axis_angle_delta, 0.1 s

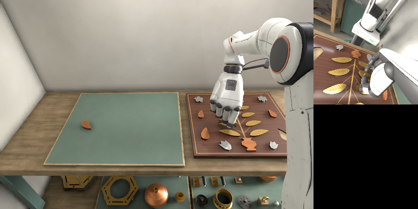R 564 76 36, 0 -6 -100, -99 15 -1, 7, tips 24 46 155, 25 84 158, 9 64 90, -14 61 80, -31 59 73. Base. Camera -35 213 605, 74 19 -65, 22 -97 -4

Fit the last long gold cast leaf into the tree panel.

position: 0.1 0.0 0.0; rotation: -0.79 -0.48 -0.37 0.3; gripper: 0.0; thumb: 0.1 1.3 -0.6; index: 0.2 -1.2 -0.6; middle: 0.0 0.0 0.0; ring: 0.0 0.0 0.0; little: 0.1 0.0 0.1
base: 0.0 0.0 0.0
